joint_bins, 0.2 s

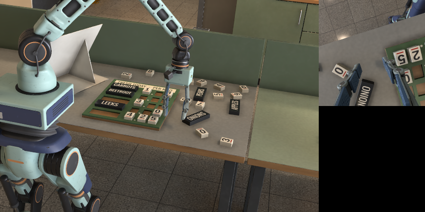R joints 60 39 -5 99 -2 45 -61, 232 -457 81, -10 1 -100, 3 100 0, 58. Torso joints 384. Base. Camera -1235 -748 850, 87 21 -45, 26 -96 6

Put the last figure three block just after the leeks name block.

143 144 130 97 133 139 115 107 128 128 128 128
